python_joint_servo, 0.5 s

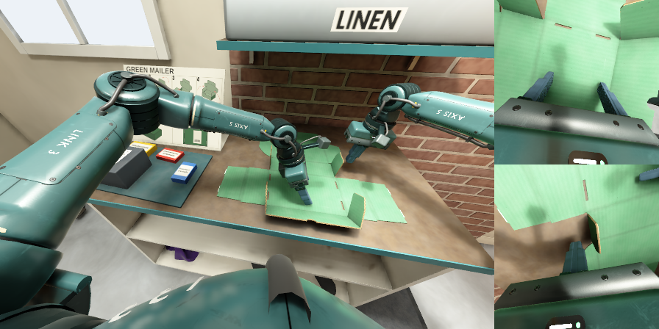R joints 98 39 -101 70 -79 80 -149, 583 -251 57, 8 10 -99, 1 99 11, 0. L joints 100 9 -112 85 -65 44 -25, 461 -106 18, 0 -49 -87, -100 0 0, 84. Torso joints 292. Base. Head 10 42. Camera 110 15 407, 73 13 -67, 17 -99 0
right.servo_j([1.708, 0.681, -1.763, 1.230, -1.380, 1.391, -2.596])
right.gripper.move(0.000)
left.servo_j([1.745, 0.156, -1.955, 1.482, -1.134, 0.764, -0.441])
left.gripper.move(0.084)
torso.move(0.292)
base.move(0.000, 0.000, 0.000)
head.move(0.173, 0.733)

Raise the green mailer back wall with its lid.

right.servo_j([1.639, 0.437, -1.744, 0.880, -1.333, 1.464, -2.695])
right.gripper.move(0.001)
left.servo_j([1.721, 0.139, -1.967, 1.467, -1.140, 0.760, -0.453])
torso.move(0.291)
